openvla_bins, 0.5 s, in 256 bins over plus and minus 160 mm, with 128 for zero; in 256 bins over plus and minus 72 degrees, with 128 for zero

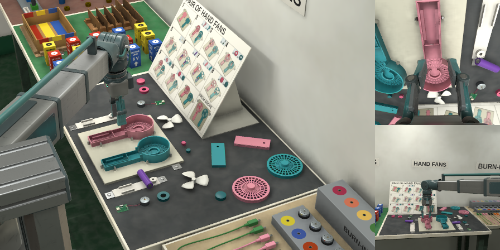R -198 -26 1800, 1 81 58, -41 -53 74, 37. Camera 1084, -1 -82 -58

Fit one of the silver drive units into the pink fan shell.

156 76 201 127 137 135 92
